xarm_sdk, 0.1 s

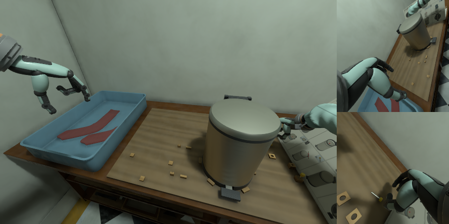R 722 -312 887, -3 12 -99, 97 25 0, 11, tips 14 22 90, 15 56 91, 5 37 62. L 383 329 1183, 0 0 -100, -86 51 0, 41, tips 13 -3 104, 13 -76 106, 5 -37 62. Base. Camera 184 25 1332, 79 24 -56, 26 -96 -5
right.set_servo_cartesian([722.3, -311.6, 886.7, -179.9, -6.9, 104.3])
right.set_gripper_position(118)
right.move_thumb(14.2, 22.5, 90.4)
right.move_index(14.6, 55.8, 91.3)
right.move_middle(5.2, 36.8, 62.4)
left.set_servo_cartesian([383.0, 329.4, 1183.4, 179.9, -0.1, -120.3])
left.set_gripper_position(431)
left.move_thumb(12.7, -2.9, 104.3)
left.move_index(13.1, -76.0, 105.5)
left.move_middle(5.0, -36.8, 62.2)
base.move(0.0, 0.0, 0.0)

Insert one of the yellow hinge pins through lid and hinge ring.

right.set_servo_cartesian([721.9, -311.1, 861.0, -180.1, -1.7, 107.8])
right.set_gripper_position(123)
right.move_thumb(14.5, 21.9, 90.6)
right.move_index(14.6, 56.6, 91.4)
right.move_middle(5.2, 37.0, 62.7)
left.set_servo_cartesian([383.0, 329.2, 1183.6, 179.9, -0.1, -120.3])
left.set_gripper_position(427)
left.move_thumb(12.6, -2.9, 104.3)
left.move_index(13.8, -76.0, 105.5)
left.move_middle(5.0, -36.8, 62.4)
